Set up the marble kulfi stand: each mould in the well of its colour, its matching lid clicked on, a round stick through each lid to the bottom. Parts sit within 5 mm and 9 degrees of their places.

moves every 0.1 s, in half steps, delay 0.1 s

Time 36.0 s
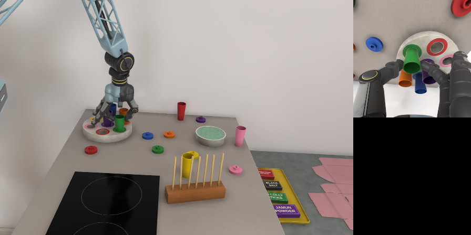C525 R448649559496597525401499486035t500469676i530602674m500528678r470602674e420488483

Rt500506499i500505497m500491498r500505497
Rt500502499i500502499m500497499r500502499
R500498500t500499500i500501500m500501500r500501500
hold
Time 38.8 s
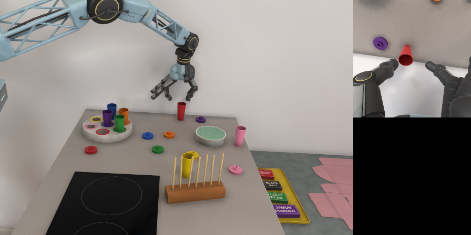C525 R513642610497599514401499485064t500455676i530624657m500542678r470622660e441533521

R511506509
hold
R500498500
hold
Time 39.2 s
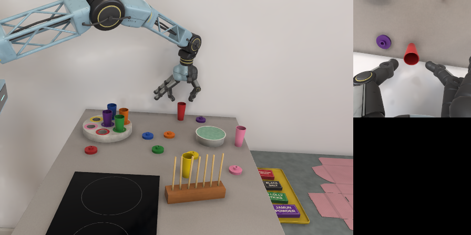C525 R514642611497599514401499486064t500455676i530624657m500542678r470622660e441535522

R502502499t500502500m500498500r500503497
R502516499t500505500m500495500
R501530497
R502532499t500505500m500495500
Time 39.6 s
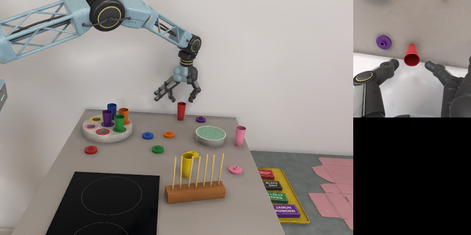C525 R515646611497599514401500486057t500458676i530624657m500539678r470621660e442537523

R500526500t500505500m500495500
R500520500t500505500m500495500
R500514500t500505500m500495500
R500506500t500505500m500495500
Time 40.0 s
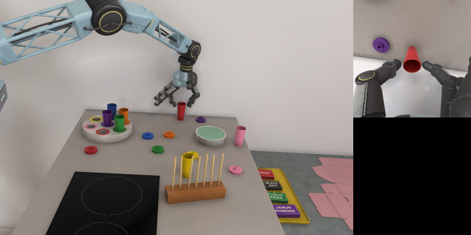C525 R515651611497599514401500486047t500463676i530624657m500534678r470621660e443540523

Rt500505500m500495500
Rt500505500m500495500
Rt500505500m500495500
Rt500501500m500498500
R499494498t500503499i500497503m500493498r500502498
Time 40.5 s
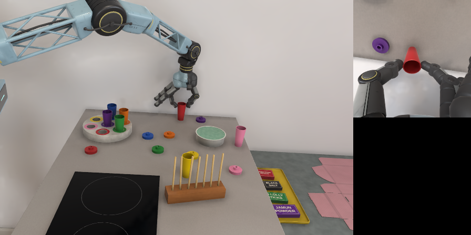C525 R515651611498599514401500486038t500468676i530624657m500530679r470621660e443540523

R499484498t500506498i500494505m500489496r500498502
R494468496499504498500t500507498i500493506m500488496r500494505
R484454488500510500500t500509498i500492506m500488497r500492506
R459444471500514500500i500492506r500492506
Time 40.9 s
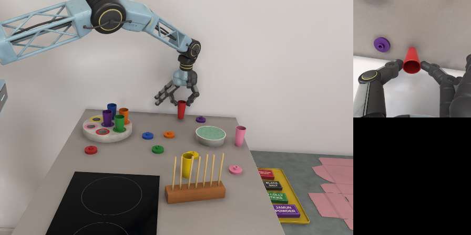C525 R514646611499599514401500488037t500468676i530619662m500528678r470617663e441534522

R438444453500518500500i500492506r500493505
R423450443500520500500t500508498i500492505r500494504
R418462441499520503500i500492505
R417472439499518503500i500492505r500496502
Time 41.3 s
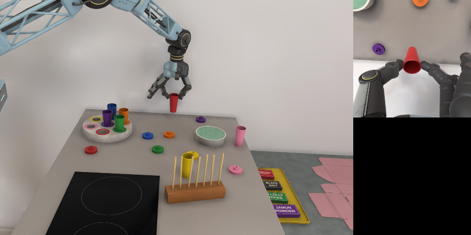C525 R500635601501599515400501502037t500469676i530609669m500529678r470609670e432510512

R416474437499518503500i500492505r500497502
R414472437499520503500i500492504r500496502
R413474438499520503500i500493504r500496502
R413476440499518503500
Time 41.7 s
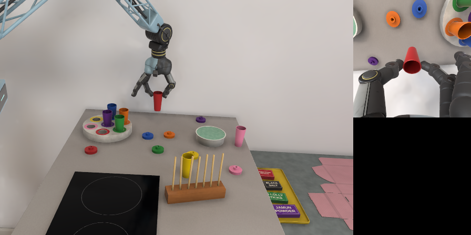C525 R481629587503599515401501517037t500469676i530600674m500529678r470604672e418491503

R415474439499518503500i500496502r500497502
R416474437499520503500r500496502
R416474437499520503500
R415474439499518503500r500499500
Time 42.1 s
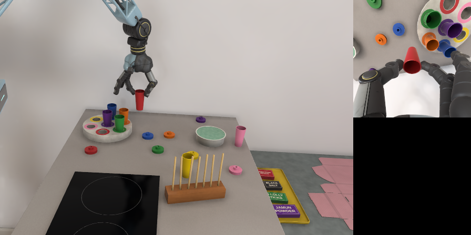C525 R462624574505599514405500531037t500469676i530595676m500529678r470600675e403477496

R415476439499518503500r500499500
R415484439499518503500
R415498439499520503500r500497501
R426530446498520501500
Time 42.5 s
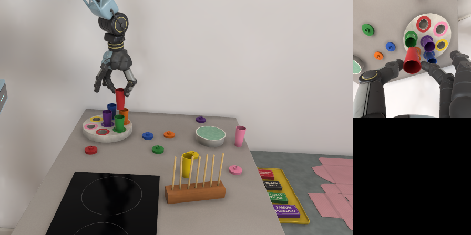C525 R443620560507599513411500545037t500469676i530595676m500529678r470598675e386467490

R438558457498518501500
R460574475499516503500
R481574487499514503500
R494560494500510500500
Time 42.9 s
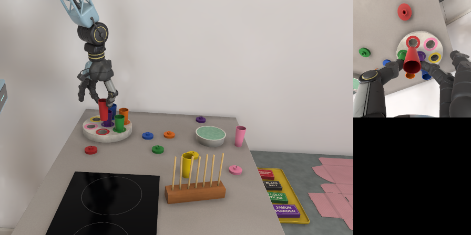C525 R432633552508599512418500557037t500469676i530595676m500529678r470596676e388469496

R497538499500506500500
R499516498500504500500
hold
R500500500
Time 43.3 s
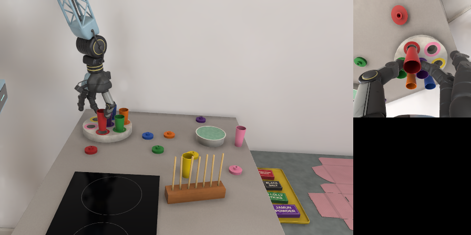C525 R431640552508599512420499560037t500469676i530595676m500529678r470596676e391471499

hold
R500500500
R501506497
R499514498
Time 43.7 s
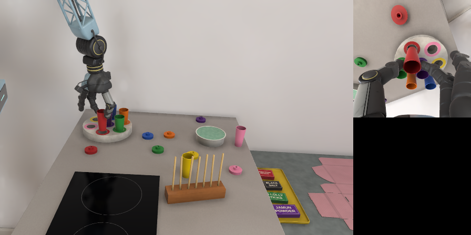C525 R431641552508599512420499560037t500469676i530595676m500529678r470596676e391471500

R500520500
R500524500
R500524500
R500524500
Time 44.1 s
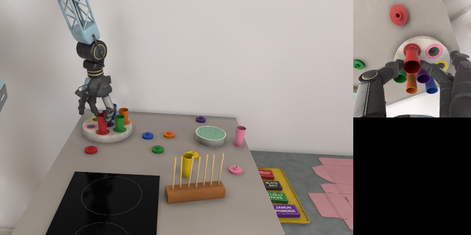C525 R431646552508599511420499560037t500469676i530595676m500529678r470596676e394474503

R500518500
R500514500
hold
hold
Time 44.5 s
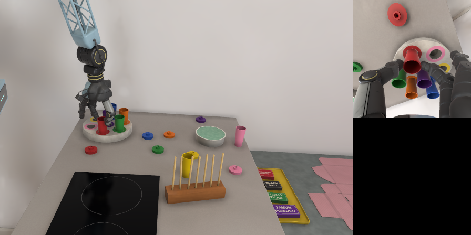C525 R432649552508599512420499560036t500469676i530595676m500529678r470596676e396476505

hold
Rt500505499m500490498r500499500
R500498500t500502499m500497499
Rt500499500m500501500r500501500
Rr500501500
Rt500499500
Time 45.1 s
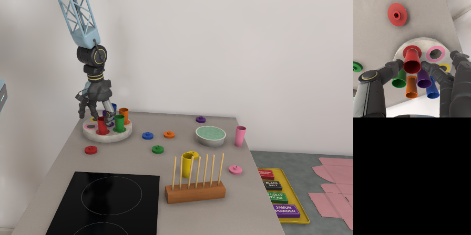C525 R432649552508599512420499560040t500467676i530595676m500531678r470596676e396476505

Rt500499500m500501500
R499498498t500497500m500503500
R499492498t500492500i500510495m500507500r500509495
R500482500t500490500i500517491m500509500r500517490
R502472499t500490500i500519489m500509500r500517490
R515458499500504500500i500516489r500516489
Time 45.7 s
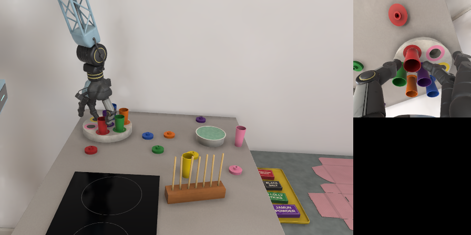C525 R431646552508599511420500560054t500460676i530606671m500538678r470606670e394474502

R534448502502508499500i500513490r500513491
R564456502502512499500i500510492r500510492
R591472502502514499500i500507494r500507495
R604488504503514497500e533518498
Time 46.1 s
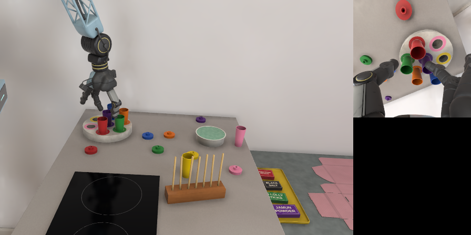C525 R442636552510599512425499566063t500456676i530622659m500542678r470622659e394472496

R607498505503516497500r500505496
R604504504503516497500i500501499r500504496
R608506503503516495500r500502498
R608504503503514495500
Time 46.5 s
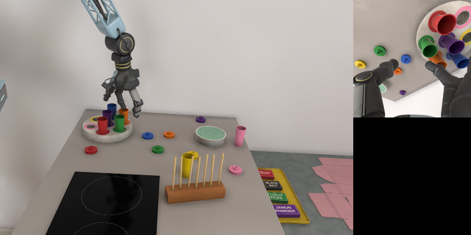C525 R465636553512598513433499574063t500455676i530624657m500542678r470624657e404478497

R604504504503514495500
R604506504503516495500
R606506503501516496500
R606504503501516496500
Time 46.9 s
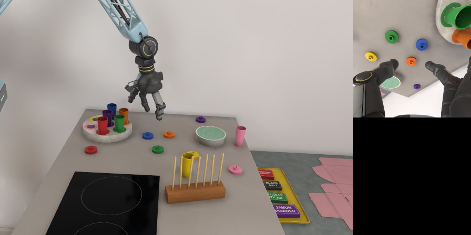C525 R489637554516598513442499582063t500455676i530624657m500542678r470624657e415487498

R606504503503514495500
R606504503503514495500
R606504503503516495500e538548521
R605504506502516493500e537550524
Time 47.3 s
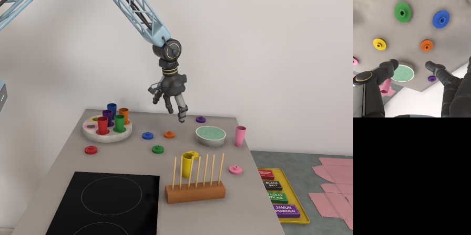C525 R513638554519597512452499588063t500455676i530624657m500542678r470624657e425497501

R603504507502514493500e540554519
R606504502501514496500
R606506503501516496500
R605506506502516493500
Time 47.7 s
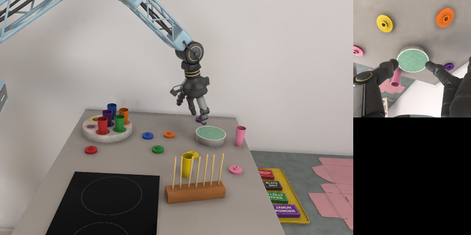C525 R536639555523597510462499593063t500455676i530624657m500542678r470624657e435511505

R605504506502514493500
R604504504500514494500
R601506505500514494500
R590508506503514495500
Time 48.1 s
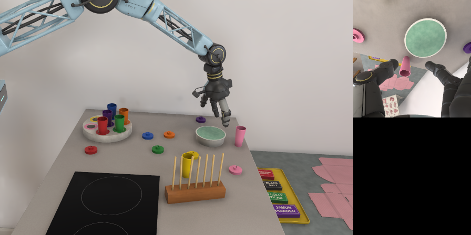C525 R559640556527596507473500596063t500455676i530624657m500542678r470624657e445530509

R582510505503512495500
R559512502501508496500
R537512505499504496500
R516504503501502496500
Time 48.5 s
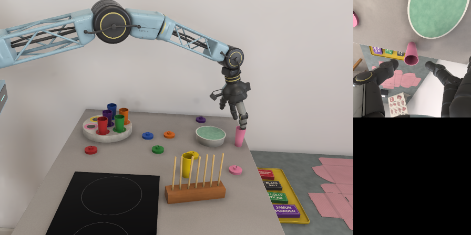C525 R575642556529596506481499598063t500455676i530624657m500542678r470624657e451549511

R504502501
hold
hold
R500514500t500501500m500498500
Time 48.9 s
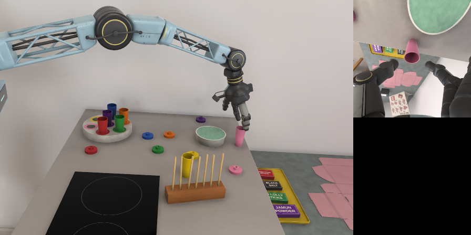C525 R576643556530595506482499598063t500455676i530624657m500542678r470624657e451549511

R501530497t500505500m500495500
R501534497
R502528499t500505500m500495500
R500518500t500505500m500494500
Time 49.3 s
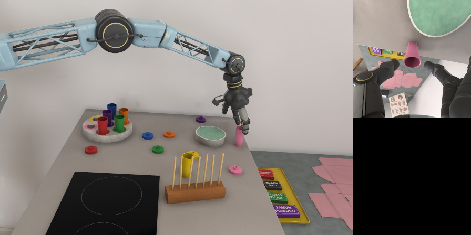C525 R576649556530595506482499598056t500459676i530624657m500538678r470624657e452553511

R498514501t500505500m500494500
Rt500505500m500494500
R500502500t500505500m500494500
Rt500505500m500494500
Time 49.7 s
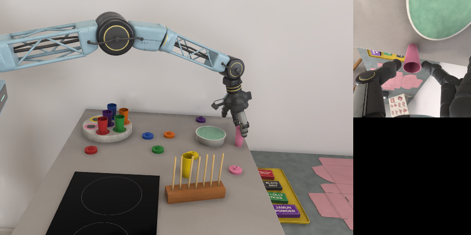C525 R576651556530595506482499598044t500464676i530624657m500532678r470624657e452554511

Rt500505500m500494500
Rt500505500m500498500
R499494498t500502499i500499501m500495498r500499501
R497484499t500505499i500495505m500490497r500495505
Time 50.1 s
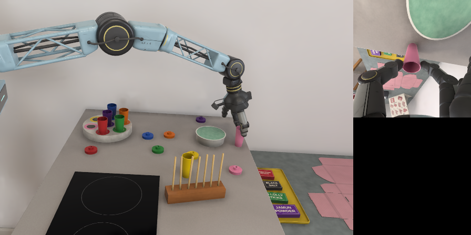C525 R576651556530595506482499598038t500467676i530624657m500529679r470624657e452554511

R496466499t500507498i500493506m500486496r500493506
R488450502500502500500i500493506r500493506
R469442502t500509498i500492506r500492506
R450440501i500492506r500492506
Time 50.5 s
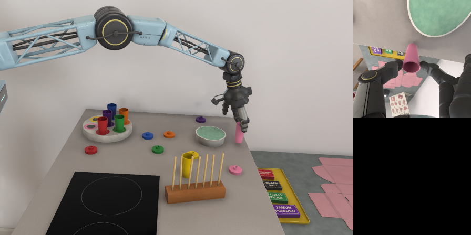C525 R574643556530595506482499598036t500467676i530618663m500527678r470618663e449543511

R433446501i500492506r500492506
R418460501i500492505r500492505
R408472501501502502500i500492505r500493505
R399478501
